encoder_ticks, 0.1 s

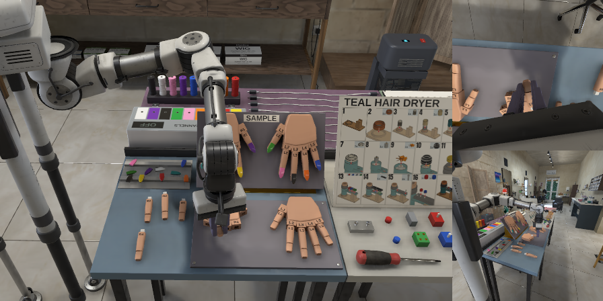R joints 5 102 98 100 -101 -80 -11, 539 -418 925, 0 0 -100, -100 4 0, 15. Torso joints 654. Base. Camera 350 -989 1665, 26 73 -64, 95 -32 2
2105,3209,3166,3191,903,1137,1918,15,654,0,0,2048

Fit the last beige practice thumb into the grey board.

2105,3198,3175,3100,908,1128,1927,0,655,0,0,2048
